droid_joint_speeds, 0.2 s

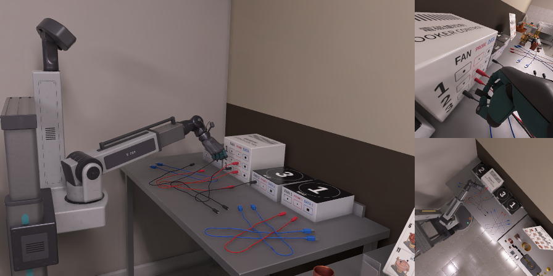R joints -17 101 128 -35 -82 100, 736 107 89, 38 16 -91, 27 -96 -6, 0, tips 17 36 104, 20 58 103, 7 33 70, -8 28 64, -17 31 57. Torso joints 452. Base. Camera -128 -1646 683, 40 89 -24, 92 -40 3

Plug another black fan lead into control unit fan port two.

[0.02, -0.07, 0.004, 0.01, 0.06, 0.04, 1.00, 0.002, -0.034, 0.024, -0.005, 0.027, 0.028, 0.000, 0.000, 0.000, 0.000, 0.000, 0.000, 0.001, -0.001, -0.007, 0.000, 0.000, 0.000, 0.00]
